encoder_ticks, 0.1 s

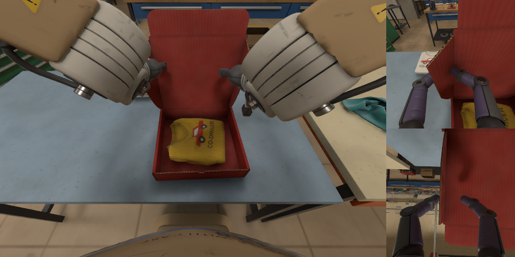R joints 144 -4 -124 127 -72 -29 132, 492 -128 252, 90 -3 -43, 3 100 0, 41, tips 0 -29 146, 0 28 147. L joints 143 -5 -128 120 -67 -29 -55, 518 124 254, 91 4 -42, 4 -100 0, 3, tips 0 7 144, 0 -12 145. Torso joints 422. Base. Head 0 52. Camera 104 0 484, 61 0 -79, 0 -100 0
3683,1998,636,3492,1226,1715,3549,41,0,-29,146,0,28,147,3678,1990,594,3416,1290,1716,1426,3,0,7,144,0,-12,145,422,0,0,2048,2047,2639

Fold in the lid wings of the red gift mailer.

3678,2012,630,3492,1232,1705,3534,44,0,-31,146,0,30,147,3678,1988,594,3414,1288,1719,1428,0,0,5,142,0,-3,141,422,0,0,2048,2047,2639
